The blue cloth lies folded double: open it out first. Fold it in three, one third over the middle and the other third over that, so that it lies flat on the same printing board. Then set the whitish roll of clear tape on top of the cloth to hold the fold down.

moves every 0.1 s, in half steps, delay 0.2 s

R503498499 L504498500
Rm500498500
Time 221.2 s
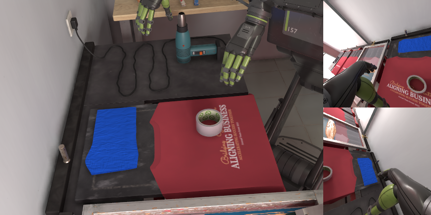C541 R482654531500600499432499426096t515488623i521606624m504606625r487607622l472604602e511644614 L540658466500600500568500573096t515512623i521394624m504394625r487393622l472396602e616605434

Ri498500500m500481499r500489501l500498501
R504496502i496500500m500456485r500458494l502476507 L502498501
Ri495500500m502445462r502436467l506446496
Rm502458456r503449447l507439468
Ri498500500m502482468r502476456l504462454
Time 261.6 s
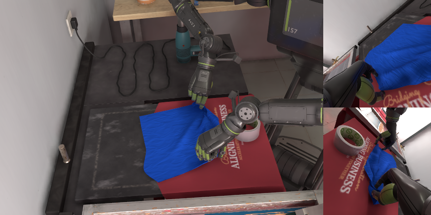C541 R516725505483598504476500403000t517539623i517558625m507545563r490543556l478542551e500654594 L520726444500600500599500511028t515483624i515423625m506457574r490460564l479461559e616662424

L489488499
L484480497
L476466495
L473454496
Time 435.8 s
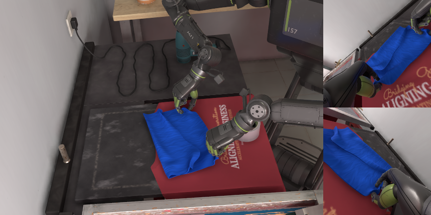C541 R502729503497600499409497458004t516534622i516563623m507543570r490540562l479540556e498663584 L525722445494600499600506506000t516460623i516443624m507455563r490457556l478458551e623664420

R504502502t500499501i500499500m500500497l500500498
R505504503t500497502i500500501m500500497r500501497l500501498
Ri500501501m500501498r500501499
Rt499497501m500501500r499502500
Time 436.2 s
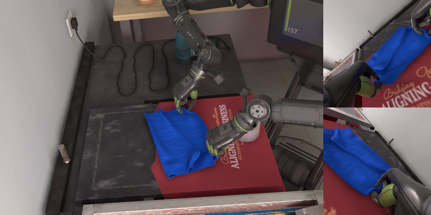C541 R501730503497600499409497458003t516535622i516562623m507543566r490540559l479540554e498663584 L525722445494600499600506506000t516460623i516443624m507455563r490457556l478458551e623664420

R504504502t500499501m500500502l500500501
Rr500500502
Rt500503499i500497500m500500502l501499502
R504502502t500508497i501492498m499500500r500500501l501500500
Rt500510497i501490498m500501498r500501498l500501498
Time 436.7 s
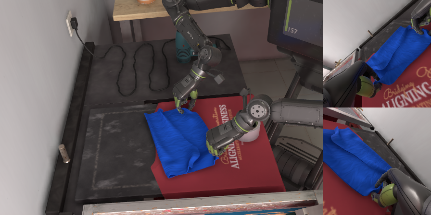C541 R502729503497600499409497458004t516534624i516562624m507544567r490541560l478540554e498663584 L525722445494600499600506506000t516460623i516443624m507455563r490457556l478458551e623664420

Ri501490497m500500497l500501498
R505504503r500501497l500501498
Rt500506498i501491497m500501498
Rr500501498l500500499
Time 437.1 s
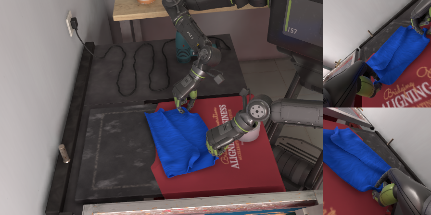C541 R501729503497600498409497458000t516539622i516559624m507544564r490542557l478542552e498663584 L525722445494600499600506506000t516460623i516443624m507455563r490457556l478458551e623664420

Rt500506498l500500499
Rm500500499
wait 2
R503486503 L499490497501498498500
R499470502502500496500t500506498 L494482495502496496500
R492462498502502496500t500507498 L485472495501494498500
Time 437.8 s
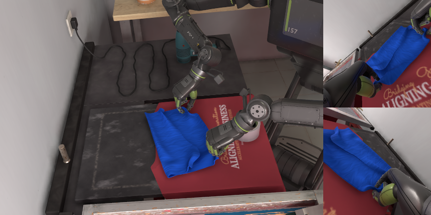C541 R502729503498600499409497458000t516539622i516558624m507545563r490543556l478542551e498663585 L524722444494600499600506507000t516460623i516443624m507455563r490457556l478458551e623664420

R487462499500502496500 L479466493500492500500
R484466497500504496500 L476466491499492502500
R480470495500504496500i501491498 L472470489499492502500
R477474494500504496500 L470474488499492502500
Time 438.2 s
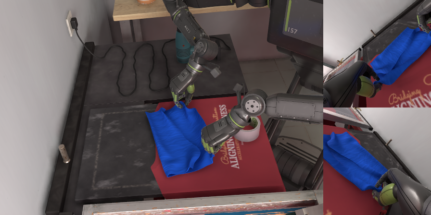C541 R499721503501600499408501460000t516539622i516558624m507545563r490543556l478542551e498659586 L520716443495600499599505512000t516460623i516443624m507455563r490457556l478458551e619660422

R473478492498504495500 L466478489498492504500
R471484491499504493500t501509497i502490496 L464482488498490504500
R471488491501504494500 L464486488500492504500
R473492492501504494500 L463494490501494503500
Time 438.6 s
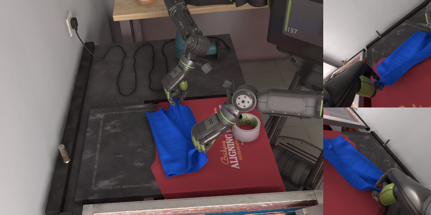C541 R493717501506600499407505463000t516538623i516557624m507545562r490543556l478542551e498657587 L512711440494600498598506519000t515460623i516443624m507455563r490457556l478458551e613658425

R473496492498504495500i501490497 L462500487499494502500
R472500494496504494500 L462504487498492504500
R472504494498504495500 L464508488498494504500
R475508493498504495500 L465514490498494504500
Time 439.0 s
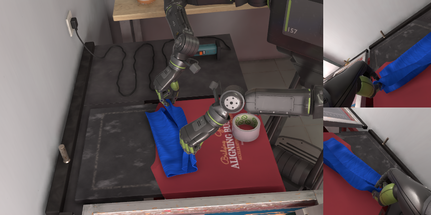C541 R487716500510599498407509465000t516538623i516557624m507545562r490543556l478542551e498656587 L504711438492600498597508523000t515460623i516443624m507455563r490457556l478458551e607658428

R475510493500504496500t501510497 L467518489498494504500
R477510494500502496500 L471520491
R483510494500502496500 L477518492499496502500
R493506497t501511496i502490496 L488508497
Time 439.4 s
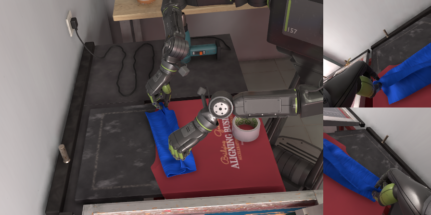C541 R481719498515599497406513468000t516538623i516557624m507545562r490543556l478542551e497657585 L495715436491600497596510527000t515460623i516443624m507455563r490457556l478458551e600660435

hold
hold
hold
R502496501
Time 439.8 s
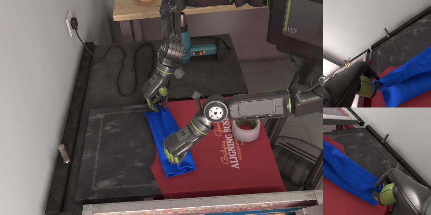C541 R479720498516599497406515468000t516538623i516557624m507545562r490543556l478542551e497658584 L492717435490599497595510529000t515460623i516443624m507455563r490457556l478458551e597661439

hold
hold
hold
hold
hold
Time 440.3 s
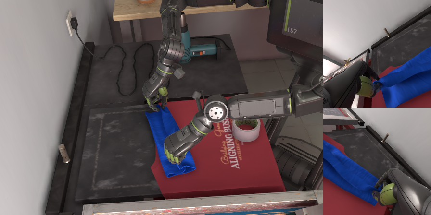C541 R479720498516599497406514468000t516538623i517557624m507545562r490543556l478542551e497658584 L492717435490599497595510529000t515460623i516443624m507455563r490457556l478458551e597661438

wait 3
R501498503 L503498497
R502498505 L504498495
R501498507 L505498494
R501498507 L505496494
R502498505 L504496495
R502498505
